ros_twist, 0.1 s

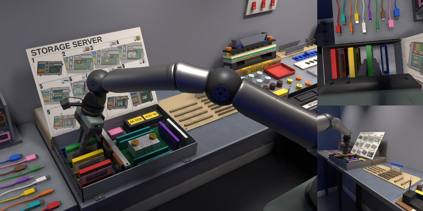R 599 523 71, -1 34 -94, 100 0 -1, 15. Camera -227 790 825, 68 -46 -57, -53 -85 4

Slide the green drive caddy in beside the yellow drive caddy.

twist: {linear: {x: -0.001, y: -0.001, z: -0.048}, angular: {x: 0.00, y: 0.00, z: 0.00}}
gripper: {position: 0.000}
